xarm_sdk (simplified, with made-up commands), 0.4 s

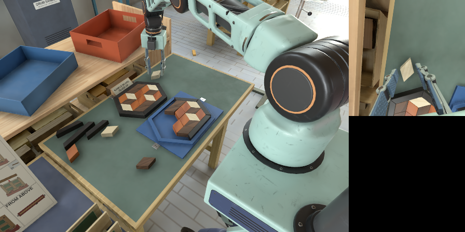R 635 -304 747, 0 1 -100, -89 -46 -1, 49. Base. Camera 28 350 1343, 43 -56 -71, -79 -61 0
arm.set_servo_cartesian([635.2, -304.4, 747.3, -179.6, 0.4, -62.6])
arm.set_gripper_position(303)
base.move(0.0, 0.0, 0.0)

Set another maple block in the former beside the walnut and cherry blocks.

arm.set_servo_cartesian([635.3, -304.5, 747.1, -179.5, 0.3, -62.6])
arm.set_gripper_position(185)
